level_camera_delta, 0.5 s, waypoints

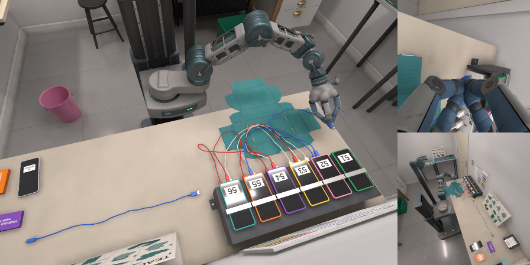R 576 742 505, 39 64 -66, -38 -55 -75, 0, tips 0 -9 158, 9 0 159, 0 9 158, -9 0 159. Base. Camera 1668, 2 86 50, 100 -2 0

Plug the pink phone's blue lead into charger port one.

R494558431497522498500t500531477i457500462m500459464r545500461
